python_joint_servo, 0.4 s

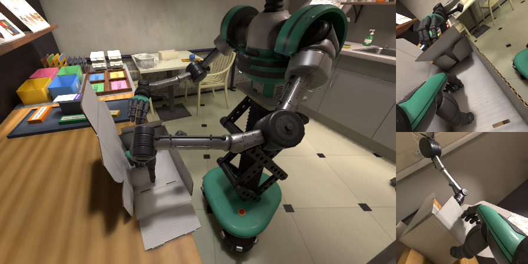R joints 41 23 -40 74 119 -51 -99, 553 30 922, 33 68 -65, -9 71 70, 73, tips 15 3 124, 21 92 125, 4 91 125, -13 91 122, -27 92 108. L joints 48 32 -35 66 80 -79 -69, 556 195 837, 2 -1 -100, -16 99 -1, 66, tips 16 -7 124, 21 -87 126, 3 -89 125, -13 -88 122, -27 -90 109. Torso joints 279. Base. Camera 543 658 1291, -27 -78 -57, -94 33 0
right.servo_j([0.716, 0.395, -0.695, 1.297, 2.070, -0.886, -1.734])
right.gripper.move(0.073)
right.move_thumb(0.015, 0.003, 0.124)
right.move_index(0.021, 0.092, 0.125)
right.move_middle(0.004, 0.091, 0.125)
right.move_ring(-0.013, 0.091, 0.122)
right.move_little(-0.027, 0.092, 0.108)
left.servo_j([0.842, 0.552, -0.608, 1.160, 1.389, -1.376, -1.213])
left.gripper.move(0.066)
left.move_thumb(0.016, -0.007, 0.124)
left.move_index(0.021, -0.087, 0.126)
left.move_middle(0.003, -0.089, 0.125)
left.move_ring(-0.013, -0.088, 0.122)
left.move_little(-0.027, -0.090, 0.109)
torso.move(0.279)
base.move(0.000, 0.000, 0.000)

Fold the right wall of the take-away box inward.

right.servo_j([0.848, 0.349, -0.808, 1.221, 1.889, -0.877, -1.769])
right.gripper.move(0.070)
right.move_thumb(0.015, 0.004, 0.124)
right.move_index(0.021, 0.089, 0.125)
right.move_middle(0.004, 0.090, 0.125)
right.move_ring(-0.013, 0.090, 0.122)
right.move_little(-0.028, 0.093, 0.108)
left.servo_j([0.837, 0.538, -0.618, 1.119, 1.377, -1.360, -1.224])
left.gripper.move(0.051)
left.move_thumb(0.020, -0.018, 0.124)
left.move_index(0.020, -0.087, 0.126)
left.move_middle(0.002, -0.085, 0.127)
left.move_ring(-0.013, -0.088, 0.121)
left.move_little(-0.027, -0.091, 0.109)
torso.move(0.278)
base.move(0.000, 0.000, 0.001)
